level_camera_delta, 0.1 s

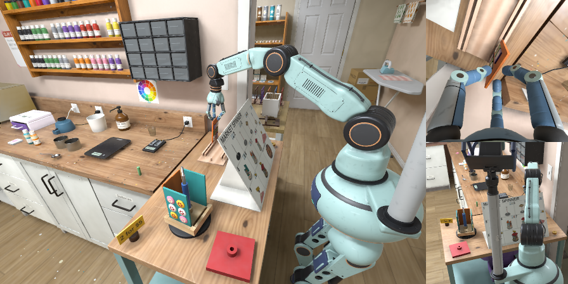R -10 434 1057, -7 100 2, -92 -8 37, 23, tips 0 -20 147, 17 10 146, -17 10 147. Base. Camera 603, -2 49 87, 100 5 0

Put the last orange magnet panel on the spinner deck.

R500511500500500500501t500500500i501500501m500500500
